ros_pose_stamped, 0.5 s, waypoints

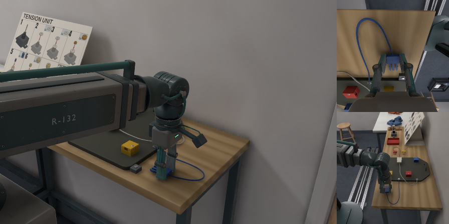R 527 -73 18, 0 0 -100, -100 -6 0, 33. Camera -114 -514 556, 74 51 -43, 58 -81 4
pose: {position: {x: 0.5269, y: -0.0728, z: 0.0183}, orientation: {x: 0.727, y: -0.687, z: -0.001, w: 0.002}}
gripper: {position: 0.0329}

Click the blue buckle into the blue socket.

pose: {position: {x: 0.5617, y: -0.0358, z: 0.0683}, orientation: {x: 0.727, y: -0.687, z: -0.001, w: 0.002}}
gripper: {position: 0.0000}
